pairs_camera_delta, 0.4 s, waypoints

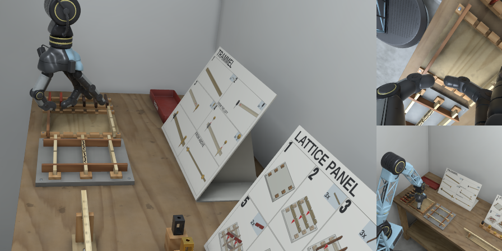R -362 -49 1373, -13 92 36, 71 -17 69, 16, tips 0 -21 158, 30 123 159, 0 18 160, -30 124 157. Camera 569, 11 -92 -38

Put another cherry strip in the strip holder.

position x=+37 y=+25 z=-47 rotation rx=+3.9 ry=-25.9 rz=-11.0 grip=+1 thumb thumb_x=+0 thumb_y=+0 thumb_z=+0 index index_x=+0 index_y=+3 index_z=-3 middle middle_x=+0 middle_y=+0 middle_z=-1 ring ring_x=+0 ring_y=+0 ring_z=+0
